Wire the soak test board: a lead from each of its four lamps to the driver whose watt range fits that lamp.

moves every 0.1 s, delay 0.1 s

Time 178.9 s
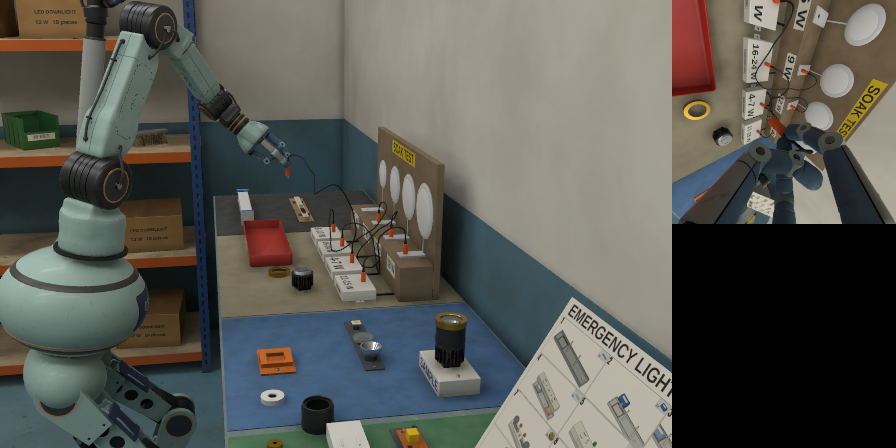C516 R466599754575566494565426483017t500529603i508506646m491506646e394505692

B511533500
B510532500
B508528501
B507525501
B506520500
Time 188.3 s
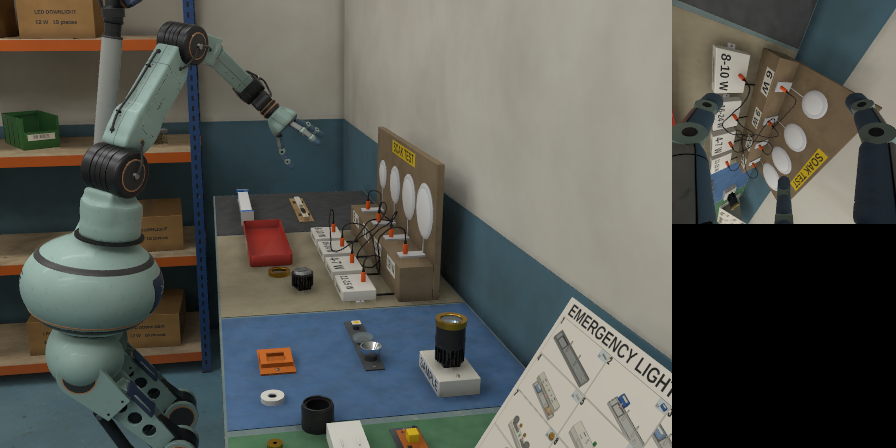C516 R480597802571570497570429497142t500418646i571541647m429541646e403517731

hold
hold
hold
hold
hold
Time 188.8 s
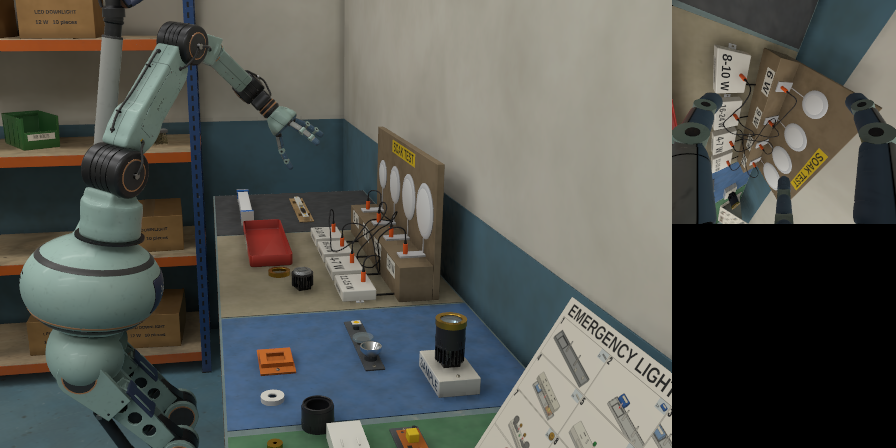C516 R480597802571571497571429497142t500418647i571541647m429541646e403517731

hold
hold
hold
hold
hold
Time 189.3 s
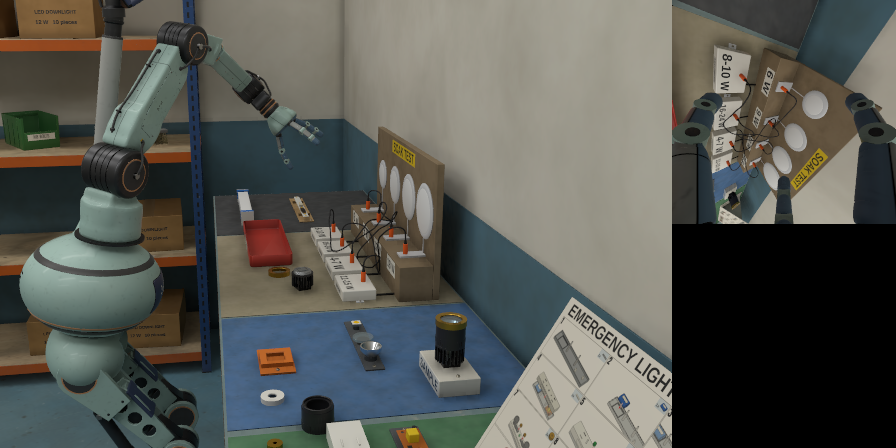C516 R480597802571571497571429497142t500418647i571541647m429541646e403517731

done
